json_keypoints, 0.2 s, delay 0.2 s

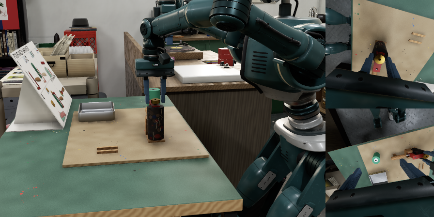R 381 -168 291, 0 0 -100, 0 100 0, 110. L 455 68 139, -1 0 -100, 100 0 -1, 36. Base. Camera 606 1238 427, -14 -96 -26, -99 15 -1
{"right": {"points": [381.2, -167.7, 411.2, 381.2, -232.7, 291.2, 381.2, -102.7, 291.2]}, "left": {"points": [456.5, 68.8, 259.3, 483.4, 68.2, 139.1, 427.5, 68.3, 139.6]}, "base": [0.0, 0.0, 0.000]}

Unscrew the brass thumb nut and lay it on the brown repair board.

{"left": {"points": [456.5, 69.3, 258.5, 475.4, 49.5, 138.4, 435.0, 88.0, 138.7]}, "base": [-0.2, -0.3, 0.000]}
